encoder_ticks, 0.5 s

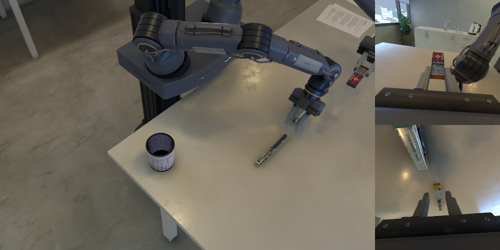R joints -27 86 15 52 -58 89 -30, 521 25 804, 0 -57 -82, 100 0 0, 34. L joints 31 60 16 55 44 87 63, 610 219 998, 9 -98 -18, -100 -10 1, 29. Torso joints 521. Base. Camera 864 -846 1923, -43 43 -79, 71 70 0
1744,3028,2221,2636,1386,3064,1702,34,2396,2725,2226,2673,2545,3039,2768,29,521,0,0,2048

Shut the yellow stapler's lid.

1786,3041,2221,2678,1352,3017,1727,34,2396,2726,2226,2673,2545,3039,2768,22,521,0,0,2048
